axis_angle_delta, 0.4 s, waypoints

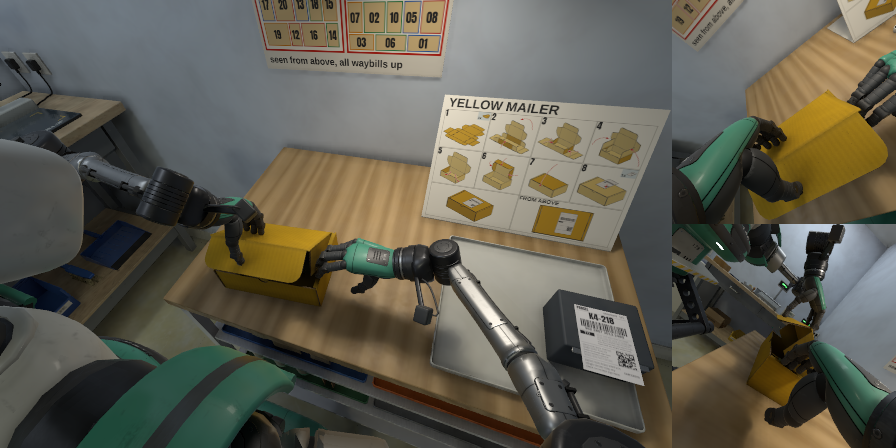R 411 -164 842, -5 58 -82, -9 81 58, 70, tips 15 4 125, 21 89 125, 4 90 125, -13 89 122, -28 91 109. L 388 10 932, -9 -1 -100, -99 -11 9, 67, tips 15 -7 125, 21 -89 126, 4 -89 125, -12 -90 121, -27 -91 108. Base. Camera 102 -327 1392, 61 30 -73, 35 -93 -9

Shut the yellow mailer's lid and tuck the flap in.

right position: 0.0 -0.1 -1.1; rotation: -0.96 0.27 -0.02 2.1; gripper: 5.5; thumb: 0.0 0.0 0.0; index: 0.0 0.0 0.0; middle: 0.0 -1.9 -0.2; ring: 0.0 0.0 0.0; little: 0.0 0.1 0.0
left position: 1.3 0.0 -1.7; rotation: 0.11 -0.99 -0.02 5.0; gripper: 7.1; thumb: 0.0 0.4 0.0; index: 0.0 0.0 0.0; middle: 0.0 0.0 0.0; ring: 0.0 0.0 0.0; little: 0.0 0.1 0.1
base: 0.0 0.0 0.0
